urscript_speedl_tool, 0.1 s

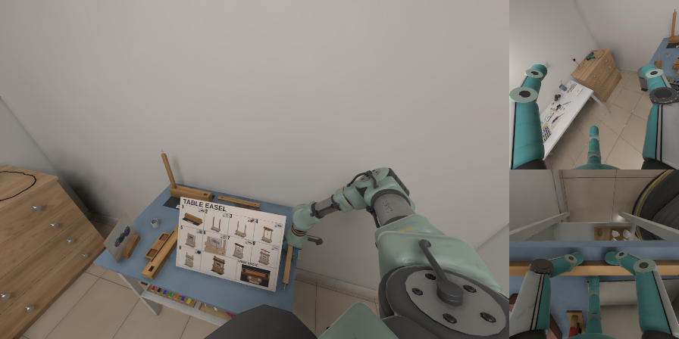R 165 785 457, -6 100 2, -72 -3 -69, 39, tips 0 -27 147, 24 14 146, -23 14 147. L -604 136 -237, -57 30 76, 81 4 59, 142, tips 0 82 147, 71 -41 147, -71 -41 147. Base. Head -32 36. Camera 800, 0 60 80, 100 0 0

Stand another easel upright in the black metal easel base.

speedl(in_tool([-0.004, 0.010, 0.004, 0.00, 0.00, 0.00]), a=5) # right
rq_move(202) # right
set_thumb([0.000, 0.000, 0.000]) # right
set_index([0.000, 0.000, 0.000]) # right
set_middle([0.004, -0.012, 0.000]) # right
speedl(in_tool([0.000, 0.000, 0.000, 0.00, 0.00, 0.00]), a=5) # left
rq_move(0) # left
set_thumb([0.000, 0.000, 0.000]) # left
set_index([0.000, 0.000, 0.000]) # left
set_middle([0.000, 0.000, 0.000]) # left
set_base([0.000, 0.000, 0.00])
set_head([0.00, 0.00])
